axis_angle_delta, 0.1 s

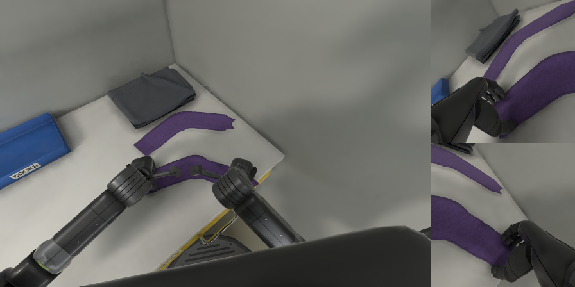R 313 -120 817, 0 0 -100, 85 -53 0, 55, tips 15 12 124, 21 81 126, 4 81 125, -13 82 122, -28 83 110. L 365 144 817, 0 0 -100, -99 -13 0, 50, tips 15 -14 125, 21 -79 126, 4 -79 125, -13 -80 122, -28 -82 109. Base. Head -10 56. Camera 63 -11 1433, 54 -10 -83, -17 -99 0

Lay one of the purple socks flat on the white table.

right position: 0.1 0.0 1.1; rotation: 0.50 -0.29 0.81 0.1; gripper: 4.6; thumb: 0.1 0.5 0.0; index: 0.0 -0.3 0.0; middle: 0.0 -0.1 0.0; ring: 0.0 -0.5 0.0; little: 0.0 -0.5 0.0
left position: 0.1 0.0 1.2; rotation: -0.69 -0.13 0.71 0.2; gripper: 3.4; thumb: 0.1 -1.4 -0.2; index: 0.0 0.8 -0.1; middle: 0.0 0.4 0.0; ring: 0.0 0.5 0.0; little: 0.1 0.5 0.0
base: 0.0 0.0 0.0
